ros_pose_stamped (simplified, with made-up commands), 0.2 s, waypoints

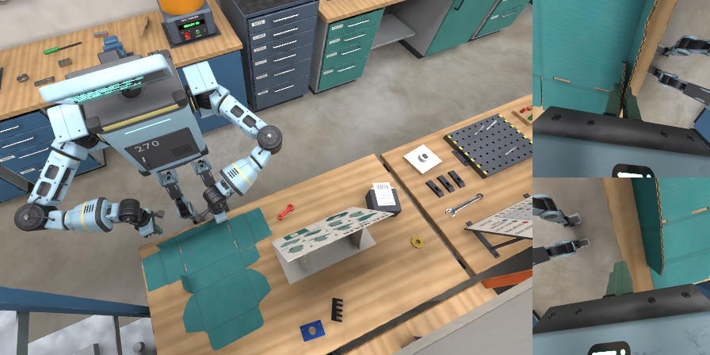R 353 -155 56, 13 13 -98, 99 -2 13, 0. L 408 105 52, 2 -13 -99, -100 -8 -1, 7. Base. Camera 885 180 1151, -47 16 -87, 39 92 -4
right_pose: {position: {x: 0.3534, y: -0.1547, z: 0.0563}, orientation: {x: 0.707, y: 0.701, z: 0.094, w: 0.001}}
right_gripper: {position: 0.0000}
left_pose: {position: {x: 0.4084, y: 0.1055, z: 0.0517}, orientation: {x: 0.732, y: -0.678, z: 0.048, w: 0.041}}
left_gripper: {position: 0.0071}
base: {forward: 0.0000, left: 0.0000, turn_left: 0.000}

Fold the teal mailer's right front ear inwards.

right_pose: {position: {x: 0.3570, y: -0.1547, z: 0.0563}, orientation: {x: 0.708, y: 0.701, z: 0.090, w: -0.002}}
right_gripper: {position: 0.0190}
left_pose: {position: {x: 0.4083, y: 0.1055, z: 0.0513}, orientation: {x: 0.732, y: -0.678, z: 0.046, w: 0.040}}
left_gripper: {position: 0.0041}
base: {forward: 0.0001, left: 0.0000, turn_left: 0.000}
